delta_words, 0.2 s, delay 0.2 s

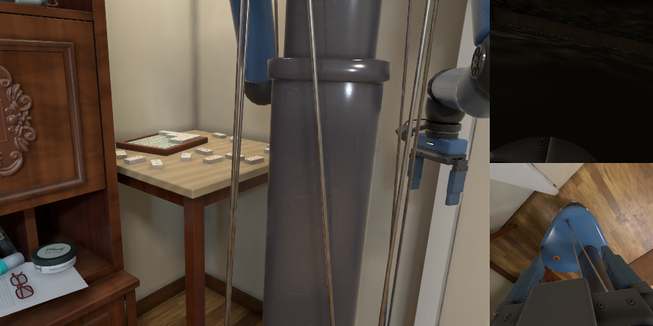R 415 265 771, 0 100 0, 36 0 -93, 94. L 183 266 1256, 0 100 0, 78 0 -62, 41. Base. Camera 1078, 1 26 96, 100 -2 0

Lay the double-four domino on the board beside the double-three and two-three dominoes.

R right 0 L down 8 close 5 B500500500
